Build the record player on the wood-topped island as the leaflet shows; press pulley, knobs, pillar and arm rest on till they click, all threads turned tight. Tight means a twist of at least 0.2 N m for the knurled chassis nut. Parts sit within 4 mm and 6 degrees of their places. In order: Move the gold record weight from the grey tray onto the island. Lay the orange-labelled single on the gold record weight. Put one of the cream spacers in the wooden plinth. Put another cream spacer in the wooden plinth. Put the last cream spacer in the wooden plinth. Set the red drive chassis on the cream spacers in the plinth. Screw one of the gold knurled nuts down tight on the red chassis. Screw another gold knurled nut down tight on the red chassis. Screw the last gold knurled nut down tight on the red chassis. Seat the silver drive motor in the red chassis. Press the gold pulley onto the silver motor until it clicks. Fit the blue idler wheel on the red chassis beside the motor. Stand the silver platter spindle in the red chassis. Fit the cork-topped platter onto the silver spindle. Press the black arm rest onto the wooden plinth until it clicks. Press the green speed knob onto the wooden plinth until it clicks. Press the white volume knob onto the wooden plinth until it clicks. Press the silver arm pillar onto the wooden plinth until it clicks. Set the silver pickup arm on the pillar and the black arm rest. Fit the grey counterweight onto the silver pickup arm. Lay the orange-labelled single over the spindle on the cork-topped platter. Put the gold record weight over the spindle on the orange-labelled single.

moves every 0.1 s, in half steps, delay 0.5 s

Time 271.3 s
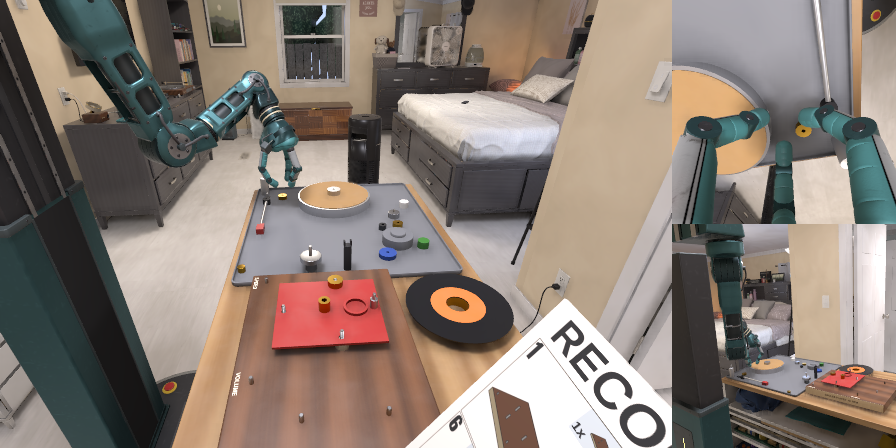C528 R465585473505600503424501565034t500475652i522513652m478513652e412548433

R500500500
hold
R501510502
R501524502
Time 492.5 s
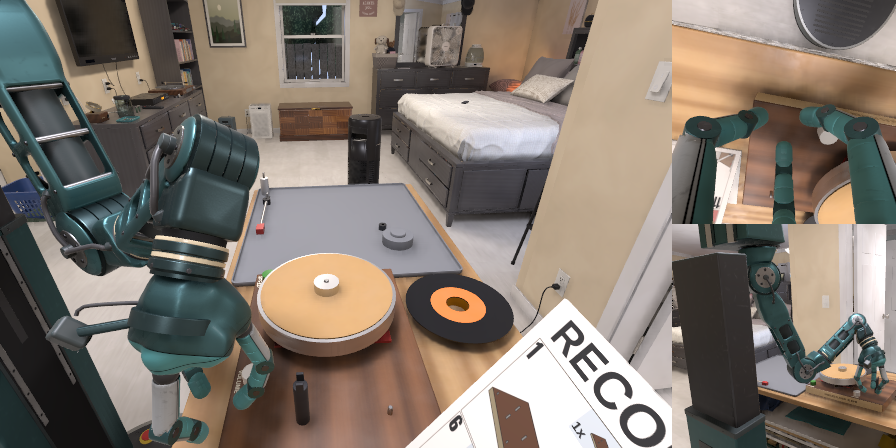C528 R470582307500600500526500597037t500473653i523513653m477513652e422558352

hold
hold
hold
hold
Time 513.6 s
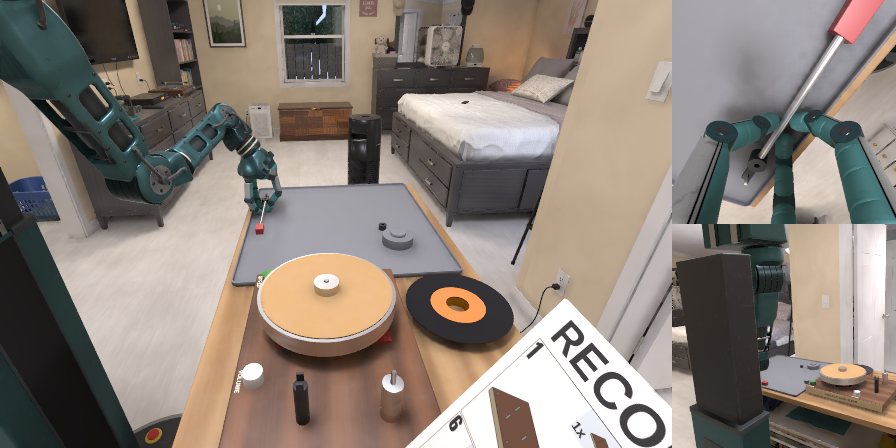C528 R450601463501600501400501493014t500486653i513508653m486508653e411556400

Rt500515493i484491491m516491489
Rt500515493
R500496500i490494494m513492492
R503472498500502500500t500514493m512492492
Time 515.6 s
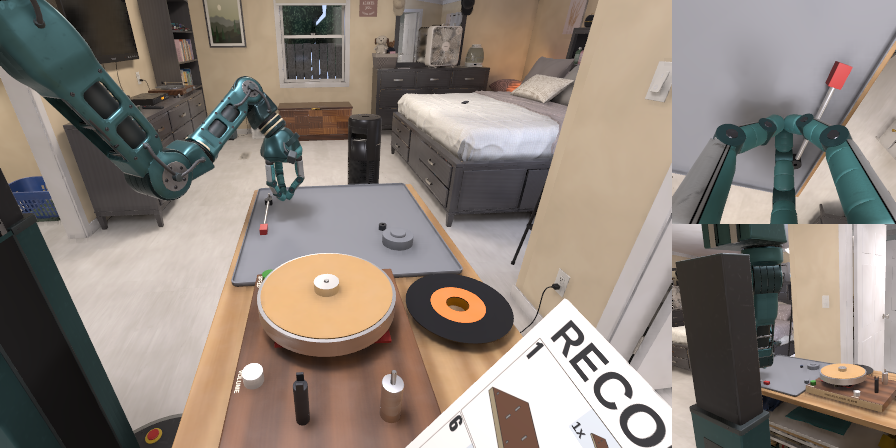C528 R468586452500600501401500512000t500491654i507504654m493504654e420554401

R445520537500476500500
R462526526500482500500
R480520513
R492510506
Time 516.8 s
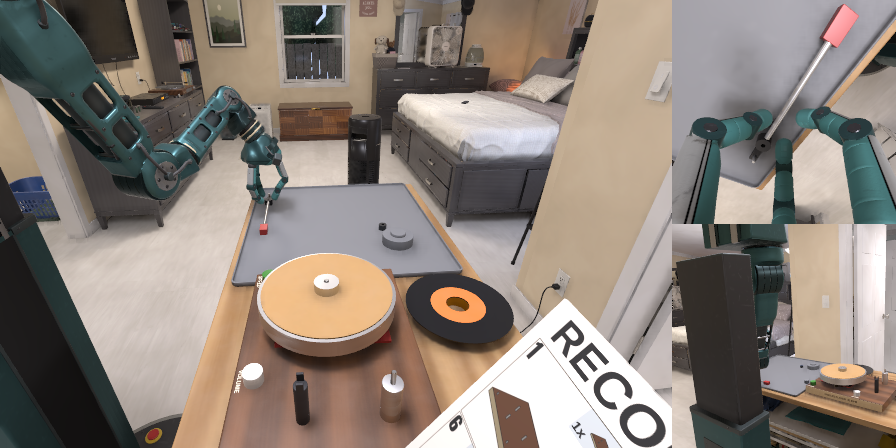C528 R453592462500600500400500491028t500478653i519511653m481511652e413555402

hold
hold
hold
Rt500506500i495497500m504498500
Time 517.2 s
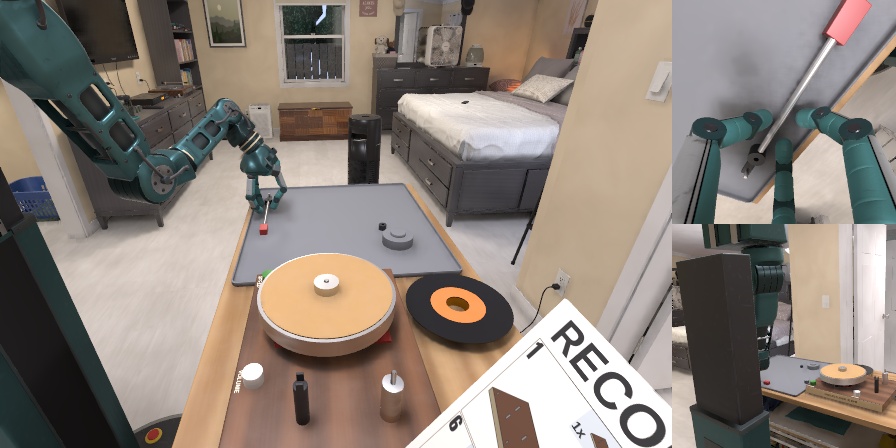C528 R452599462500600500400500491029t500478653i519511653m481511652e412556400

hold
Rt500506500i495497500m504498500
Rt500506500i495497500m504498500
Rt500506500i495497500m504498500
Rt500504499i495497499m504498500
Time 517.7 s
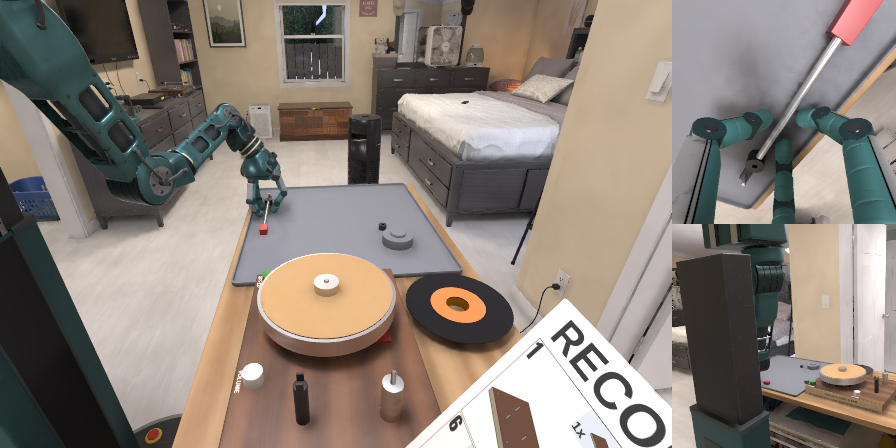C528 R452601462500600500400500491029t500478653i519511653m481511652e412556399

Rt500500499i499499499m505497500
hold
Rm505497499
Rm506497499
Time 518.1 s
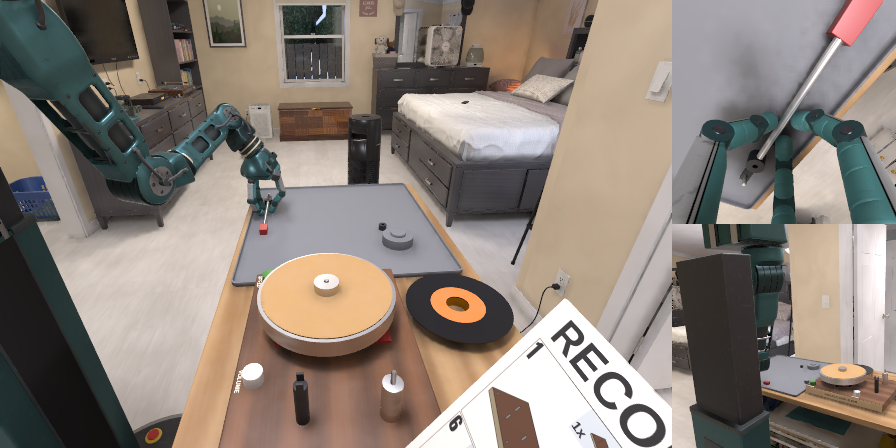C528 R452601462500600500400500491017t500485653i514508653m485509652e412556399

Rm506497499
Rt500504498i497498499m503498498
Rt500509496i491495495m509495494
Rt500514493i486492491m514492490
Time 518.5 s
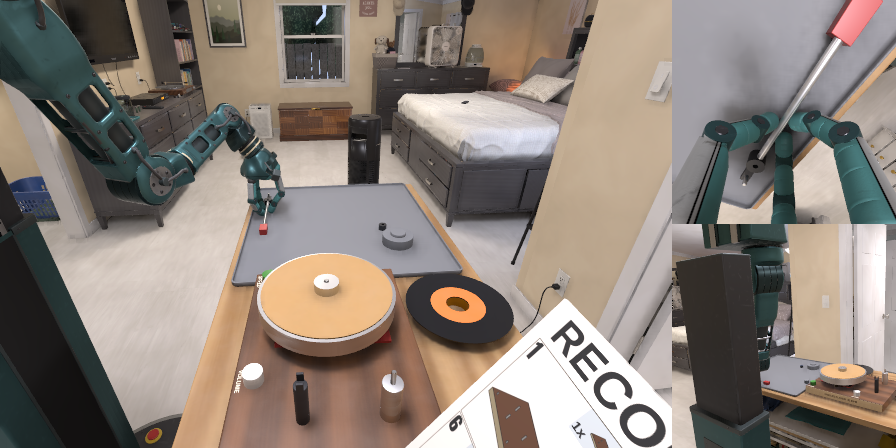C528 R452601462500600500400500491013t500485653i512507653m488507653e412556399

R502486499t500515493i486492492m515491490
R503458498t500516492i490494494m513492491
R516442492500506500500t500515492i492495495m512492492
R535444481500512500500m511492493
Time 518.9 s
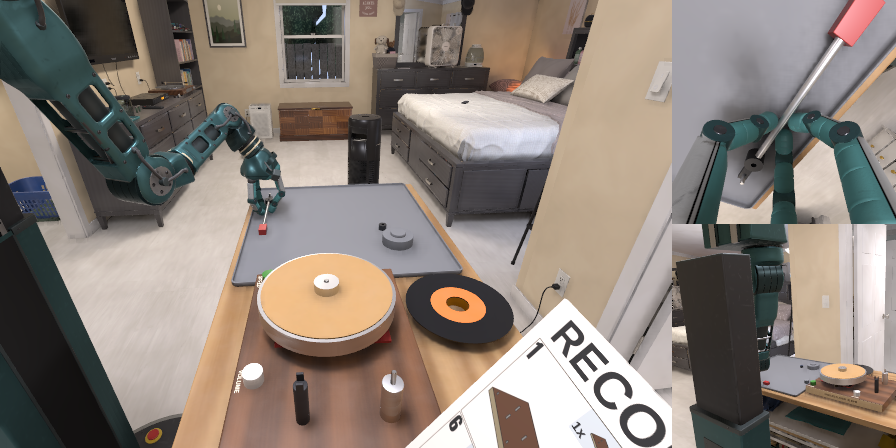C528 R452601462500600500400500491010t500484653i511507652m491505653e412556399

R561456466498520501500i493495496m511492493
R587464446498526501500i493494496m511492493
R602468429500532500500i493494496m511491493
R605470420500534500500i493494495m510491492
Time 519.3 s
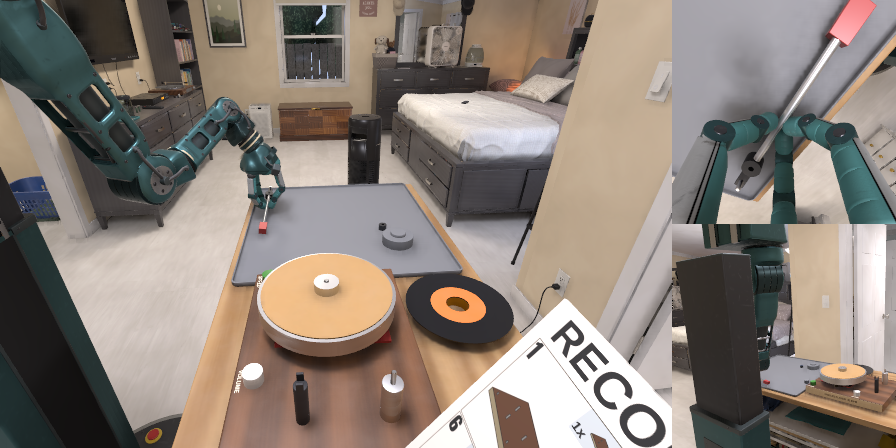C528 R452598462500600500400500491004t500485653i507504650m494504651e412556400

R599470414500536500500i493494495m510491492
R593470409499536498500i494493495m510490492
R587470400499536498500i494493496m509490493
R582470397497534499500t500516492i494493496m509490493
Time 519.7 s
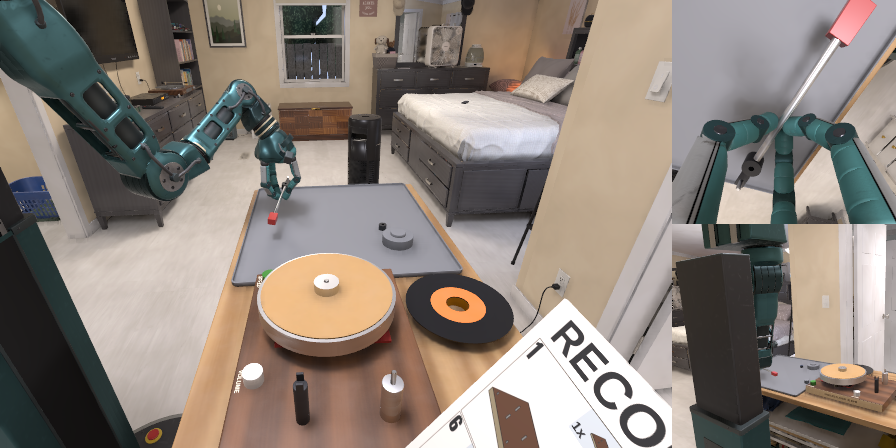C528 R466587453500600500400500507004t500485653i507504650m494504651e418554401

R575472389498536501500i494493496m509490493
R568470387500536500500i494493496m509489493
R561472382499536498500i495493496m509489493
R554472379499534498500i495492496m508489493
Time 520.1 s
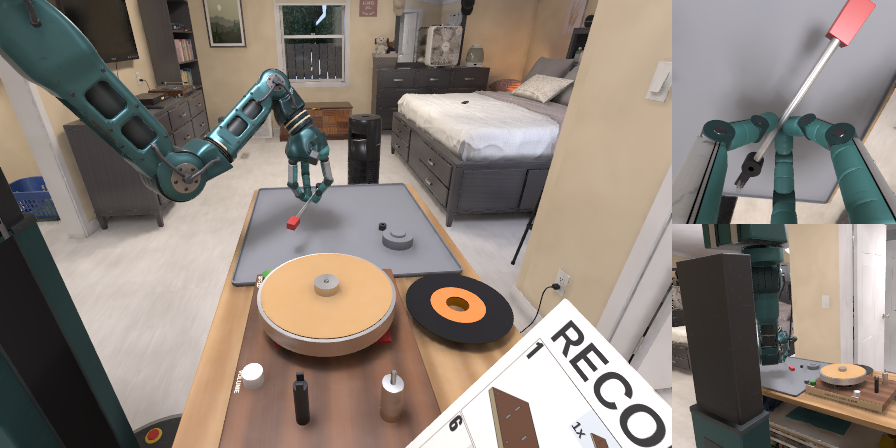C528 R486581435500600501405500532004t500485653i507504650m494504651e427553398

R546476375497534499500i495492496m508489493
R540480372497536499500i495492496m508489493
R528488370498536501500i496492496m508488493
R522492367500536500500i496492496m508488493
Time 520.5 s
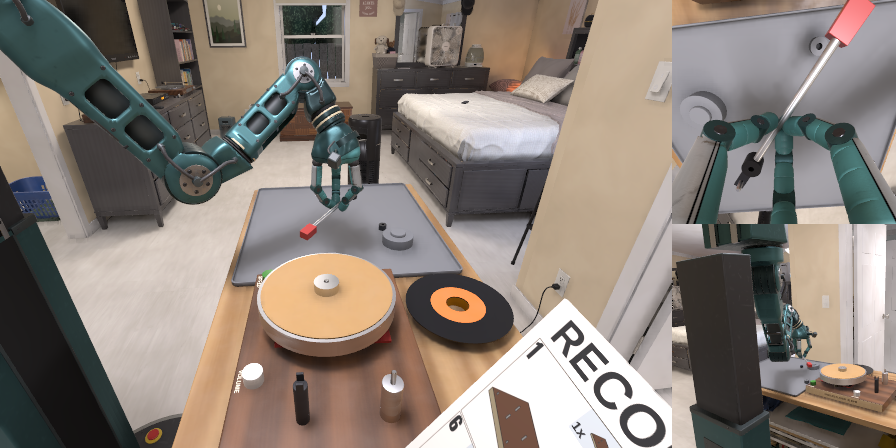C528 R501575412499600501416499555004t500485653i507504650m494504651e437551392

R515494367499534498500t500516491i496492496m508488493
R506496366497536499500i496492496m508488493
R496496365498536501500i497492496m507488493
R489496365500536500500i497492497m507488493
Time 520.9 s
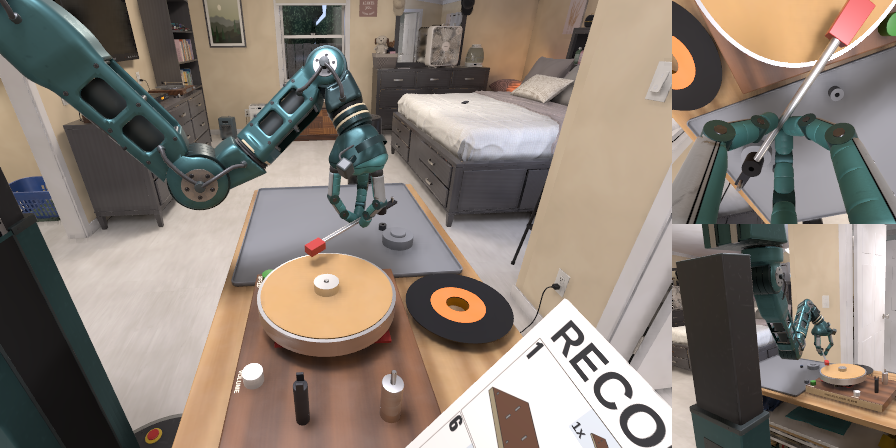C528 R510570386500600500433500574004t500485653i507504650m494504651e444549383

R480496366499534498500t500517491i497492497m507488493
R472498369497534499500i497492497m507488493
R465498376498534501500i497492497m507488493
R464498389498532501500i498492497m507488493
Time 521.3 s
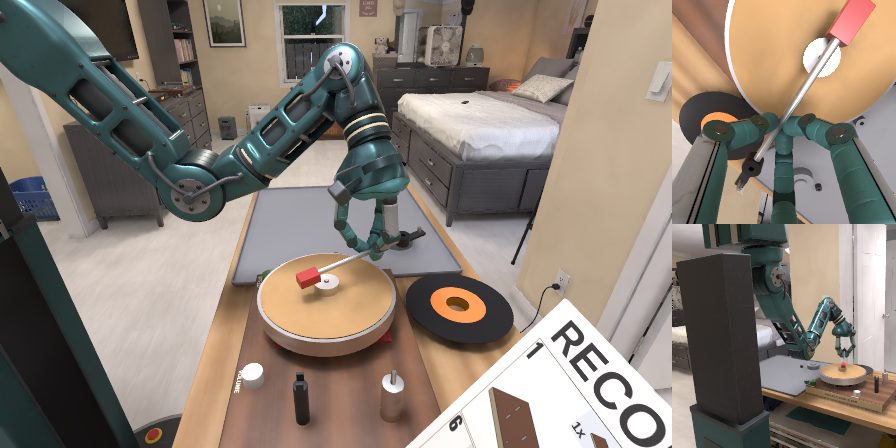C528 R512570361500600501450499587004t500485653i507504650m494504651e448548371

R467504411498524501500i498492497m507488493
R476512439497518499500i498492497m506488494
R484516465i498492498m506488494
R492510484500504500500i498492498m506488494
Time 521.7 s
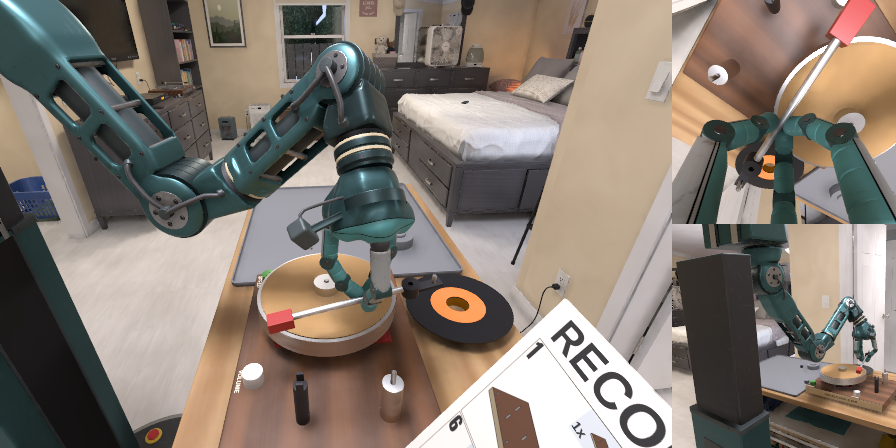C528 R507569331500600501477499597004t500485652i507504650m494504651e449548359

Ri499492498m506488494
R500500500498500501500i498491497m506488494
Ri499491497m506488494
Ri499491497m506488494
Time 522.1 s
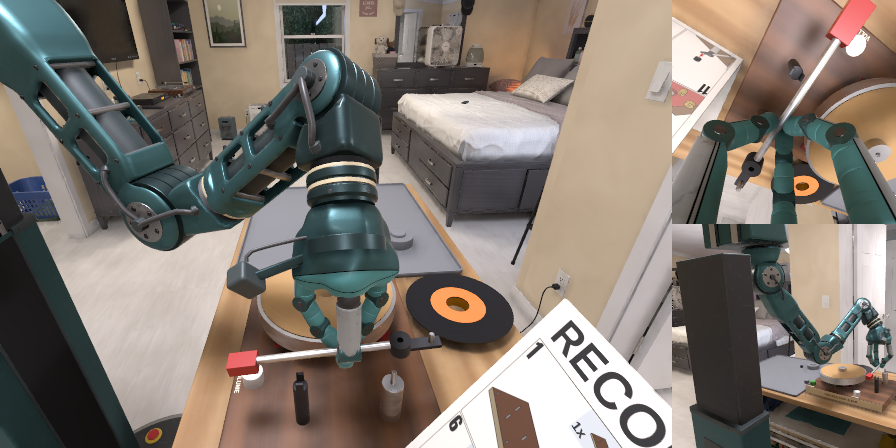C528 R501570315500600501492499600004t500485652i507504650m494504651e447548351

Ri499491498m506488494
R501500502497500502500i499491498m506488494
R502502503491498508500i499491498m506488494
R502504503487496513500i499491497m506488494
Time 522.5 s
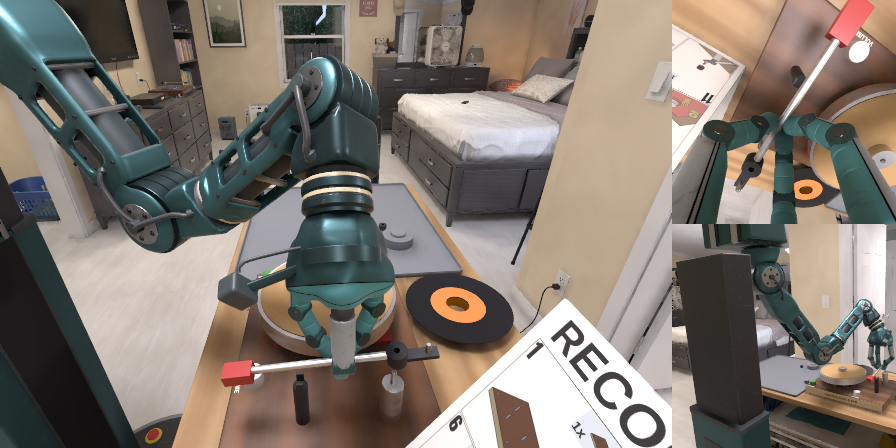C528 R500571313500600500494500600004t500485652i507504650m494504651e446548350

R502506503485496517500i499491497m506488494
R502504503487498513500i499491497m506488494
Ri499491498m506488494
Ri499491498m506488494
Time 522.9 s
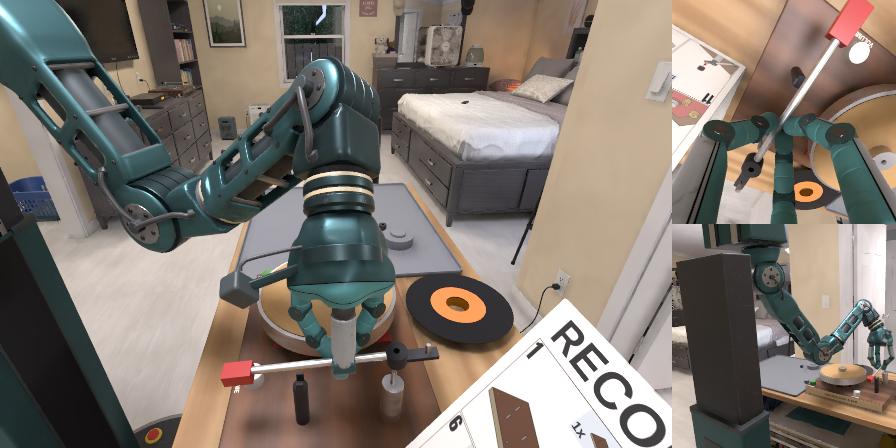C528 R500572313499600498493501600004t500485652i507504650m494504651e446548350

Ri499491498m506488494
Ri499491497m506488494
R500502500500498500500i499491497m506488494
R500508500i499491497m506488494
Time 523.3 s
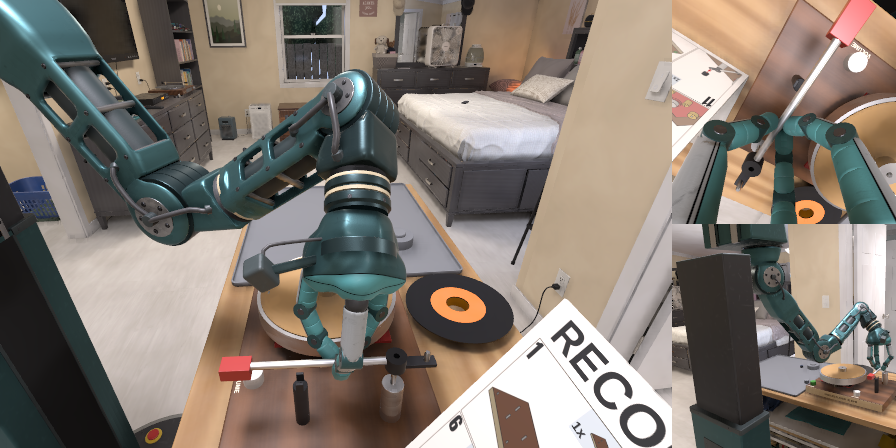C528 R500572313489599489491510599004t500485652i507504650m494504651e448547353

R498510501499500498500i499491498m506488494
R498512501i499491498m506488494
R498510501i499491498m506488494
R497508499i499491497m506488494
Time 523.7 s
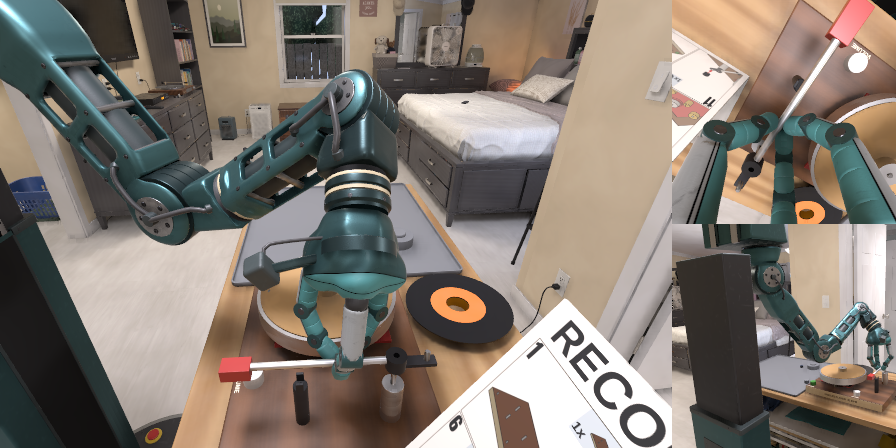C528 R500572313489599489491510599004t500485652i507504650m494504651e448547353

R496504498i499491497m506488494
Ri499491497m506488494
R501500497i499491498m506488494
R503500501i499491498m506488494
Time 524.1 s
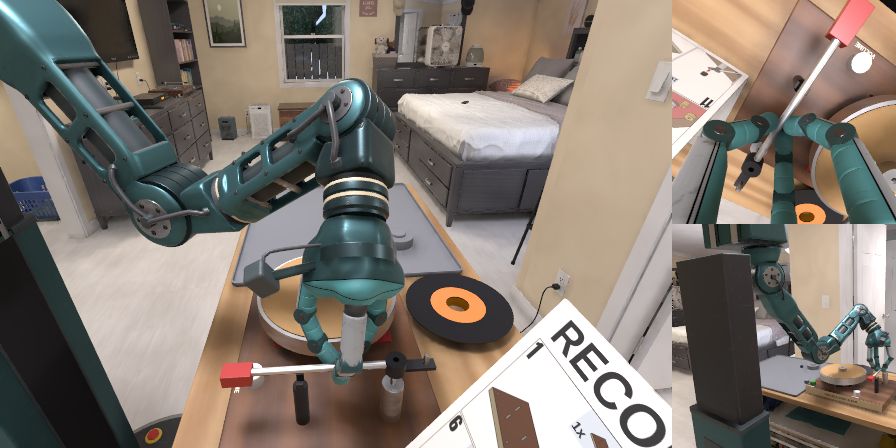C528 R500575313490599489491510599004t500485652i507504650m494504651e447548353

R504500502i499491498m506488494
R502502503i499491497m506488494
R499502503i498491497m506488494
Ri498491497m506488494
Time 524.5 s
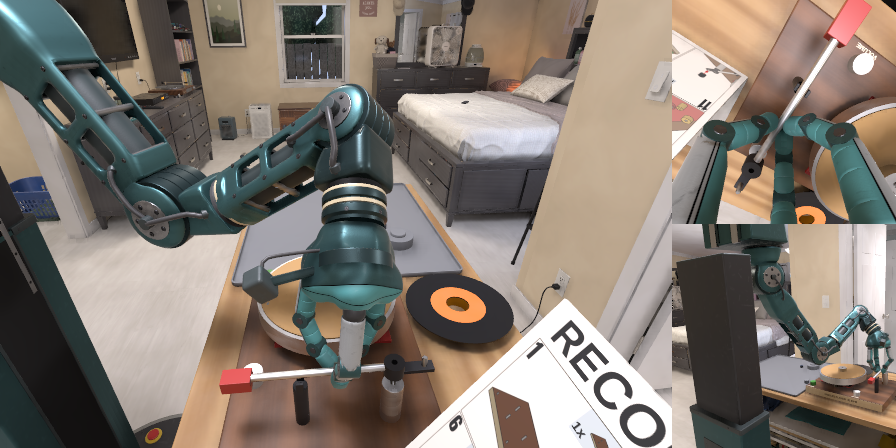C528 R500575313490599489490510599004t500485652i507504650m494504651e446548354

R500500500i499491498m506488494
Ri499491498m506488494
R499500498i499491497m506488494
Ri498491497m506488494
